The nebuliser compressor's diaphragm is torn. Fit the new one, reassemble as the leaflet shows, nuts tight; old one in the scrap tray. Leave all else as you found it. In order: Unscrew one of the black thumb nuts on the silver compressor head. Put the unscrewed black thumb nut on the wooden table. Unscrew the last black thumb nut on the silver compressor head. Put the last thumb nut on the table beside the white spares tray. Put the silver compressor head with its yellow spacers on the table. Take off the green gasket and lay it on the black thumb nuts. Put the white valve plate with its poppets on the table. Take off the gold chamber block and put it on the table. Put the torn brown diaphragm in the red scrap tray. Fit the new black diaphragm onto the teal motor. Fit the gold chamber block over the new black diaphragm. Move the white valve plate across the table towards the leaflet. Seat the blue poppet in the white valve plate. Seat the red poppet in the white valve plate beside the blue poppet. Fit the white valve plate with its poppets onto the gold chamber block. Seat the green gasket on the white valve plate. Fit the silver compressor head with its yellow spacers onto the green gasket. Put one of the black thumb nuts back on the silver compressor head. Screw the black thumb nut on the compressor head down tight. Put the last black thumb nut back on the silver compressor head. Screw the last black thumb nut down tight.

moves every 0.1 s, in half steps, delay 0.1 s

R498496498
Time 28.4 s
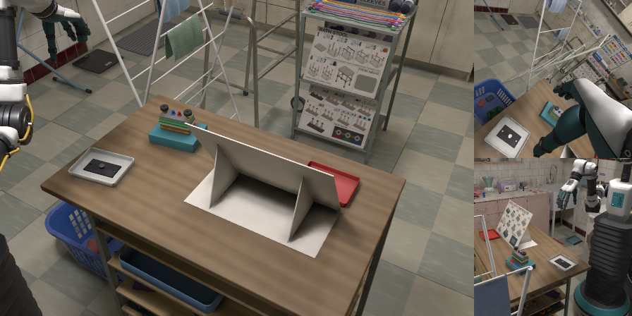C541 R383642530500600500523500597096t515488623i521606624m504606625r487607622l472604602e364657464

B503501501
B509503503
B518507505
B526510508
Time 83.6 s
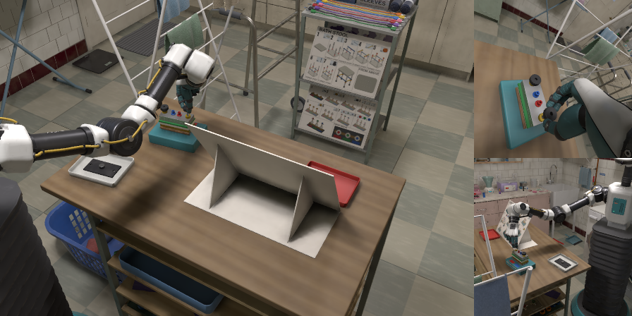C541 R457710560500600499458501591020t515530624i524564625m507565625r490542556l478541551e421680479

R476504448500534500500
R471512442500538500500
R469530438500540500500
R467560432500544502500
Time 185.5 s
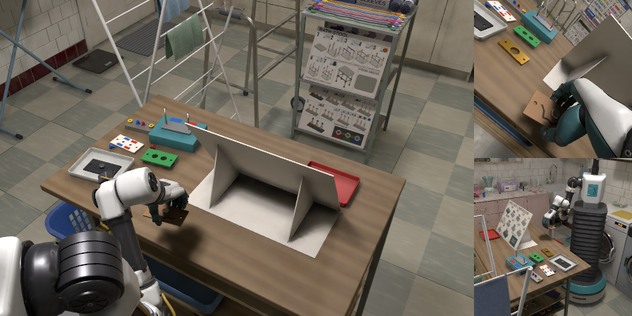C541 R451719450500600500535500594046t515517624i521578625m504578625r488579621l473575609e451725371

B457467525
B457467526
Rt500510498i500495499m500497499 B457466526
Rt500508498i500496499m500498499r500499500 B457465526
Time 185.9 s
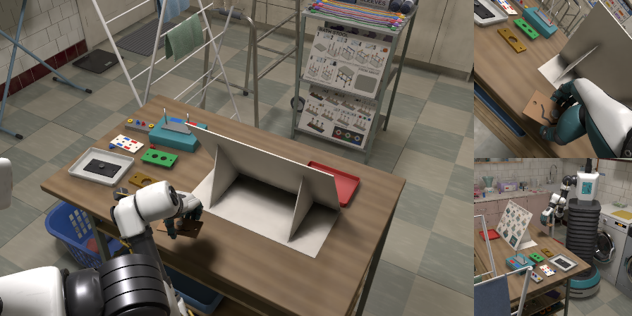C541 R461719440500600500527500596046t516517625i520578626m504578625r488578621l473575609e467725361

Rt499507499m500499500 B457465526
Rt500509499i500495500m500498500 B457466526
Rt500513498i500493499 B456466526
Rm500497499 B456466526
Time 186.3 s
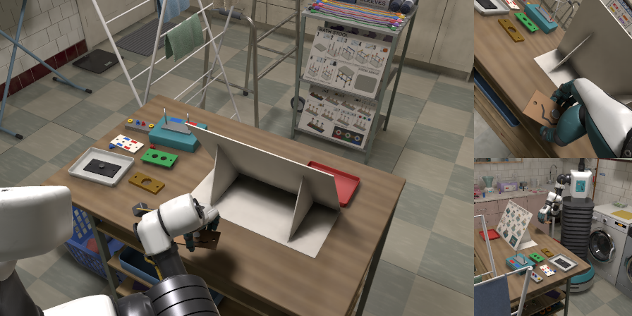C541 R473719430500600500519500598047t516516624i521578625m504578625r488579621l473575609e485725352

Rt500514498i500492499m500496499l500499500 B456466526
B457466526
Rr501498500 B457466526
B457466526
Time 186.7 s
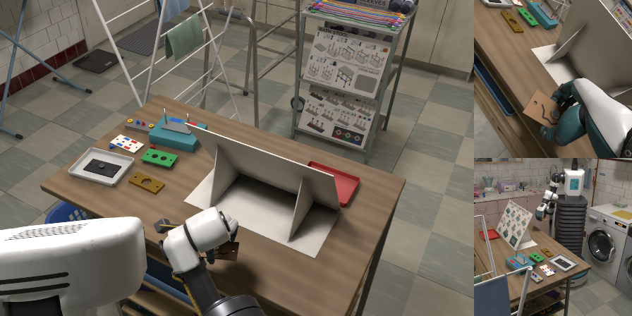C541 R485719421500600500511500599046t516517624i521578625m504578625r488579621l473574609e503725345

B457466526
B458467525
B458467525
B459467525
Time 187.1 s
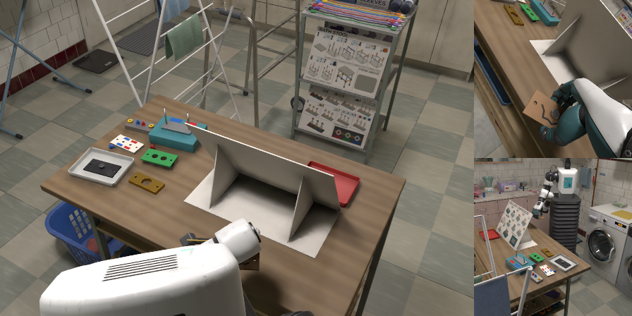C541 R497719413500600500504500600046t516517624i521577625m504578625r488579621l473574609e521725339

B459467525
B459468524
B460469523
B460469524
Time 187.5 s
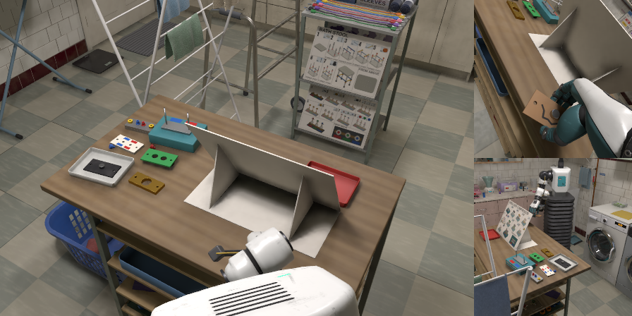C541 R509719407500600500496500600046t516517624i521577625m504578625r488579621l473574609e539725334

B461469524
B462470523
B462470522
B463471522
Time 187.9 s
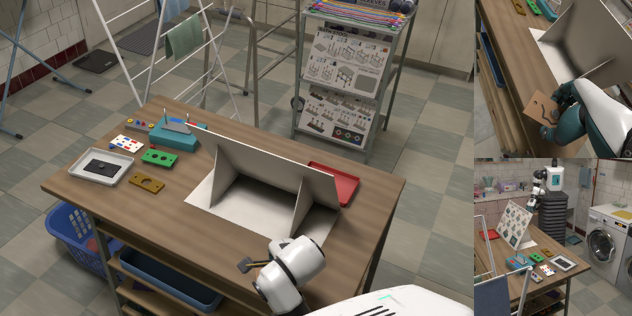C541 R521719402500600500489500599046t516517624i521577625m504578625r488579621l473574609e557725331

B464472522
B465473521
B467474520
B468475519
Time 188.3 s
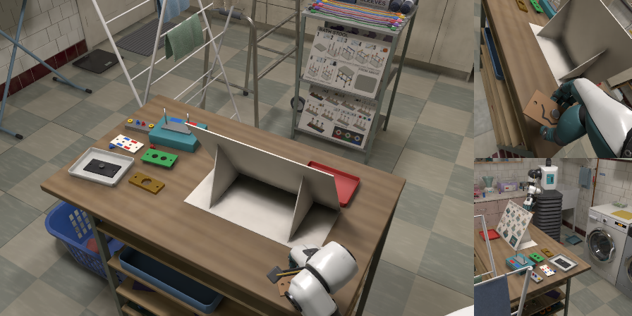C541 R533719398500600500482500598046t516517624i521577625m504578625r488579621l473574609e573725330

B468475519
B469476519
B470477518
B471478517
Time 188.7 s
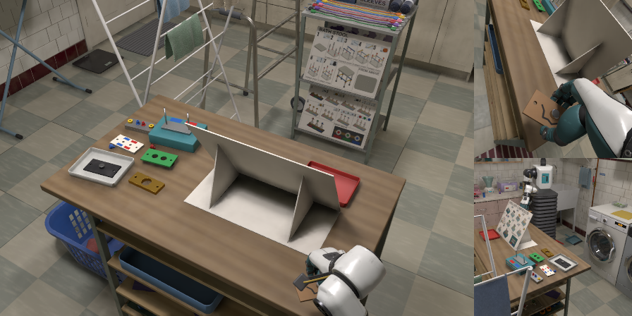C541 R543719395500600500477500597046t516517624i521577625m504578625r488579621l473574609e587725329

B472478516
B474479515
B475481515
B476482514
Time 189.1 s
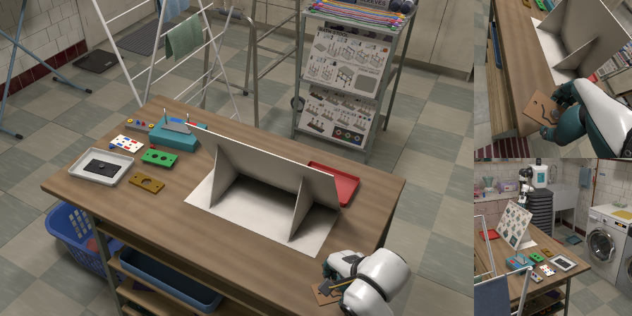C541 R552719393500600500472500596046t516517624i521577625m504578625r488579621l473574609e600725330

B478483513
B479484513
B480485512
B481485511
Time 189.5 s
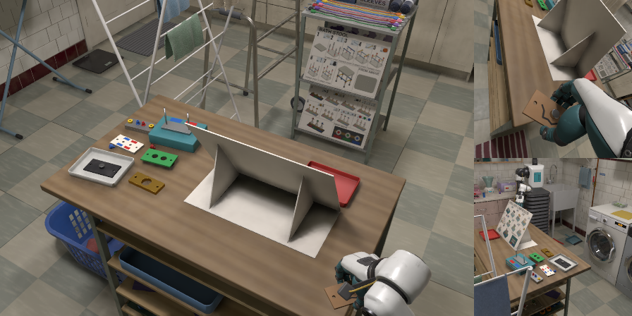C541 R559719392500600500468500595046t516517624i521577625m504578625r488579621l473574609e610725330

B483487510
B485488509
B486489508
B487491508
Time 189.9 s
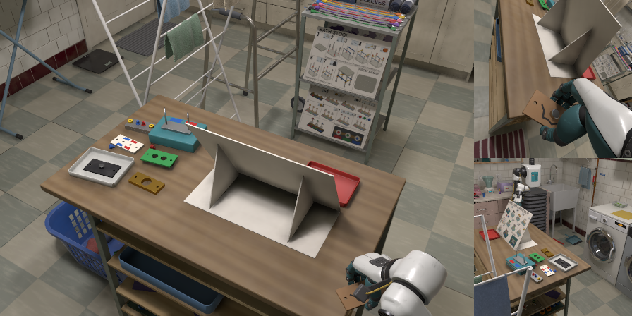C541 R565719391500600500465500594046t516517624i521577625m504578625r488579621l473574609e617725331

Rt499514498m501496499r499498500 B489492507
B491493505
B492494504
B493495504
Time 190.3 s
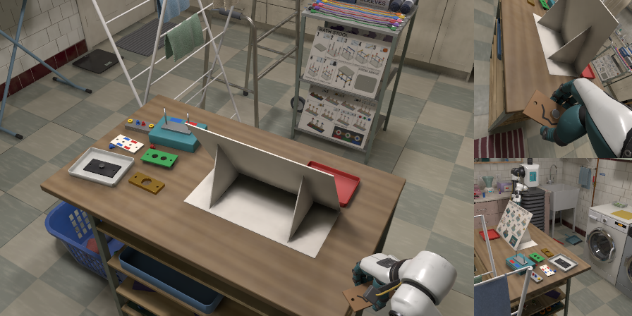C541 R569719391500600500464500593046t515517624i521577625m504578625r487579622l473574609e622725332

B495496503
B497497502
hold
B500498501
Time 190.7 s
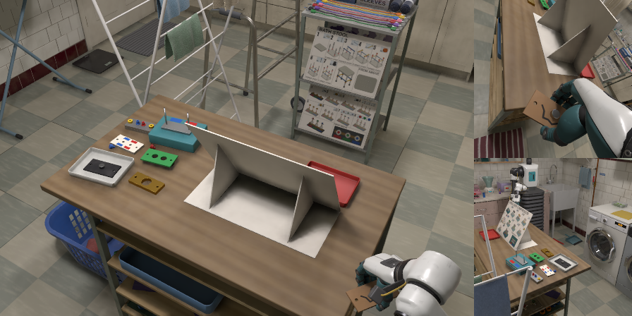C541 R570719390500600500463500593046t515517624i521577625m505578625r487579622l473574609e625725332

B501494501
B502487502
B504479503
B506471504
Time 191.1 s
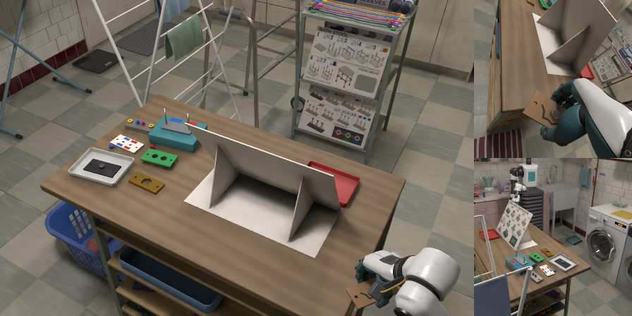C541 R571719393500600500462500593046t515517624i521577625m505578625r487579622l473574609e626725335

B508464505
B509458505
B509453506
B510449507
